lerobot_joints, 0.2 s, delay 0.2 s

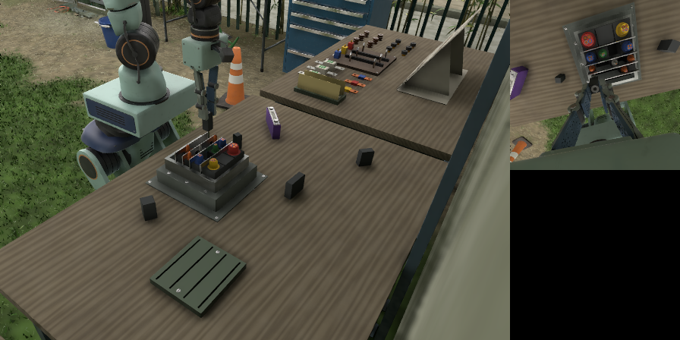R joints -36 -13 -43 132 -11 58 3, 311 -62 181, 0 0 -100, -6 -100 0, 19. Torso joints 337. Base. Camera 852 -767 660, -39 70 -60, 85 52 5
{"j1.pos": -36.0, "j2.pos": -13.3, "j3.pos": -42.8, "j4.pos": 132.2, "j5.pos": -10.6, "j6.pos": 58.1, "j7.pos": 2.9, "grip.pos": 13, "t1.pos": 336.5, "forward.pos": 0.0, "left.pos": 0.0, "turn_left.pos": 0.0}

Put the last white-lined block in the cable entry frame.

{"j1.pos": -36.2, "j2.pos": -13.0, "j3.pos": -42.9, "j4.pos": 132.5, "j5.pos": -10.5, "j6.pos": 57.5, "j7.pos": 2.6, "grip.pos": 0, "t1.pos": 336.5, "forward.pos": 0.0, "left.pos": 0.0, "turn_left.pos": 0.0}
